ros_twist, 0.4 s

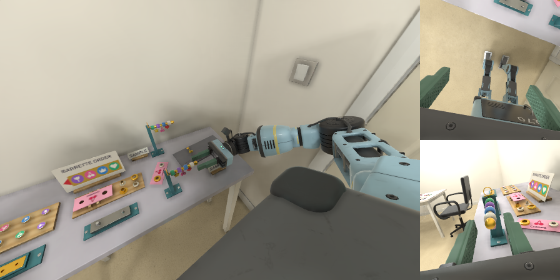R 467 -216 953, 12 99 0, 99 -12 1, 39. L 332 155 1241, 0 0 -100, 0 -100 0, 110. Base. Head -37 40. Camera 169 -51 1349, 61 -45 -65, -60 -80 0

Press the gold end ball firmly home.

right_twist: {linear: {x: -0.002, y: -0.027, z: 0.003}, angular: {x: 0.00, y: 0.00, z: 0.00}}
right_gripper: {position: 0.041}
left_twist: {linear: {x: 0.000, y: 0.000, z: 0.000}, angular: {x: 0.00, y: 0.00, z: 0.00}}
left_gripper: {position: 0.110}
cmd_vel: {linear: {x: 0.000, y: 0.000}, angular: {z: 0.000}}
head: {pan: 0.00, tilt: 0.00}
